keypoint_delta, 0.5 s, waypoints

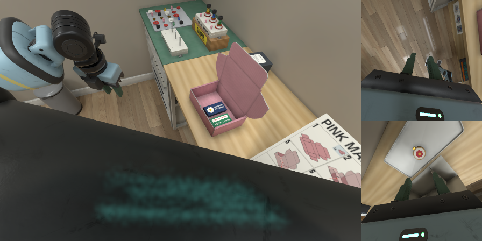R 654 414 -52, -23 97 6, -22 1 -97, 55. L -223 379 351, -1 98 18, 97 5 -25, 32. Base. Head 16 58. Camera 611, 0 85 53, 100 0 0

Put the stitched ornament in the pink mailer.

R500594500501500500501501500 L500500500 B500500500
